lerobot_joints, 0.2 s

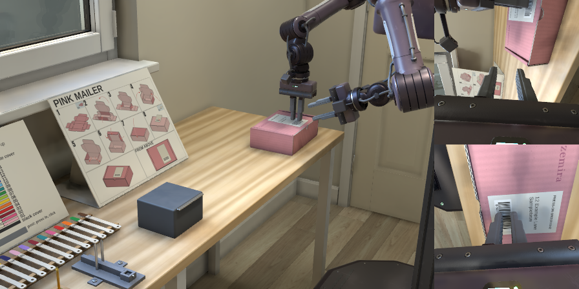R joints 64 19 -99 88 -71 -24 65, 391 -33 85, 0 0 -100, 100 4 0, 12. L joints -28 24 -68 111 72 -4 -85, 286 75 151, 91 3 -41, -41 -1 -91, 30. Torso joints 804. Base. Camera -362 1713 713, 48 -80 -36, -85 -52 1
{"right_j1.pos": 64.1, "right_j2.pos": 18.5, "right_j3.pos": -99.0, "right_j4.pos": 88.0, "right_j5.pos": -71.3, "right_j6.pos": -23.9, "right_j7.pos": 65.0, "right_grip.pos": 11, "left_j1.pos": -27.8, "left_j2.pos": 24.3, "left_j3.pos": -68.1, "left_j4.pos": 111.4, "left_j5.pos": 71.6, "left_j6.pos": -4.0, "left_j7.pos": -85.3, "left_grip.pos": 27, "t1.pos": 804.2, "forward.pos": 0.0, "left.pos": 0.0, "turn_left.pos": 0.0}

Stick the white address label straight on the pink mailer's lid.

{"right_j1.pos": 63.1, "right_j2.pos": 18.7, "right_j3.pos": -99.5, "right_j4.pos": 88.6, "right_j5.pos": -70.6, "right_j6.pos": -24.9, "right_j7.pos": 65.3, "right_grip.pos": 11, "left_j1.pos": -27.8, "left_j2.pos": 24.3, "left_j3.pos": -68.0, "left_j4.pos": 111.3, "left_j5.pos": 71.5, "left_j6.pos": -4.1, "left_j7.pos": -85.2, "left_grip.pos": 27, "t1.pos": 804.3, "forward.pos": 0.1, "left.pos": 0.1, "turn_left.pos": 0.0}
